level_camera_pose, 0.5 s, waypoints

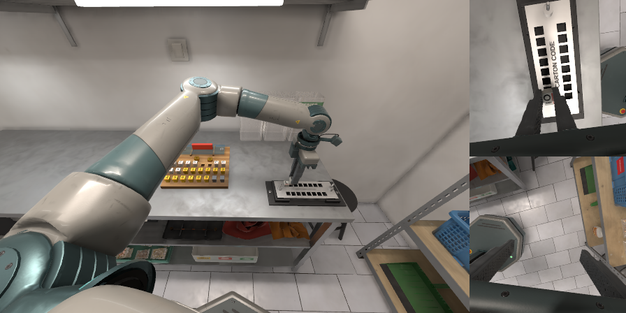R 569 313 -28, 0 100 0, 91 0 -41, 128. L 236 480 418, 0 100 0, -1 0 -100, 20. Base. Head 24 41. Camera 551, 0 66 75, 100 0 0
R642578243500600500591500459128 L559620354500600500499500400020 B500500500 E500500

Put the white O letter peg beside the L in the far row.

L559621354500600500498500400000 E499500
